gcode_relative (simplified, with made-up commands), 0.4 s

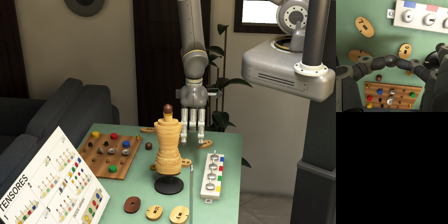R 387 80 130, 0 1 -100, -56 83 0, 19, tips 0 -24 158, 30 98 176, 0 18 159, -30 103 173. Base. Camera -519 1336 981, 56 -69 -45, -78 -63 -1

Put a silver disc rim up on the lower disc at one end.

G91 G1 X-85.5 Y22.6 Z-11.3 A-0.3 B0.2 C-4.0 S4.5
